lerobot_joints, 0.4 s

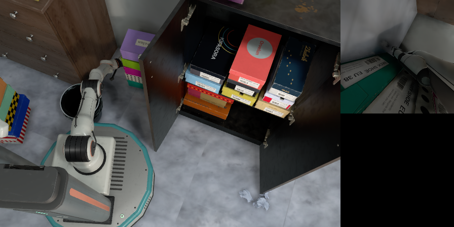R joints -3 98 39 94 -53 -126, 843 -177 85, 5 -94 -33, 94 15 -29, 0, tips 92 136 113, 32 114 149, 6 120 157, -19 111 150, -45 97 130. Torso joints 6. Base. Camera -279 -420 1871, 38 2 -92, 5 -100 0
{"j1.pos": -3.4, "j2.pos": 98.2, "j3.pos": 39.0, "j4.pos": 93.9, "j5.pos": -52.7, "j6.pos": -126.2, "grip.pos": 0, "thumb_x.pos": 91.6, "thumb_y.pos": 136.0, "thumb_z.pos": 112.9, "index_x.pos": 32.5, "index_y.pos": 114.2, "index_z.pos": 149.0, "middle_x.pos": 6.4, "middle_y.pos": 119.9, "middle_z.pos": 157.2, "ring_x.pos": -18.8, "ring_y.pos": 111.2, "ring_z.pos": 150.0, "little_x.pos": -45.3, "little_y.pos": 97.3, "little_z.pos": 129.7, "t1.pos": 5.8, "forward.pos": 0.0, "left.pos": 0.0, "turn_left.pos": 0.0}

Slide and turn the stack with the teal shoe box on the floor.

{"j1.pos": -3.6, "j2.pos": 96.5, "j3.pos": 42.5, "j4.pos": 92.4, "j5.pos": -52.8, "j6.pos": -124.0, "grip.pos": 0, "thumb_x.pos": 91.7, "thumb_y.pos": 136.4, "thumb_z.pos": 112.1, "index_x.pos": 32.5, "index_y.pos": 114.0, "index_z.pos": 149.0, "middle_x.pos": 6.4, "middle_y.pos": 119.7, "middle_z.pos": 157.2, "ring_x.pos": -18.9, "ring_y.pos": 111.0, "ring_z.pos": 149.8, "little_x.pos": -45.5, "little_y.pos": 97.8, "little_z.pos": 129.9, "t1.pos": 5.8, "forward.pos": 0.0, "left.pos": 0.0, "turn_left.pos": 0.0}
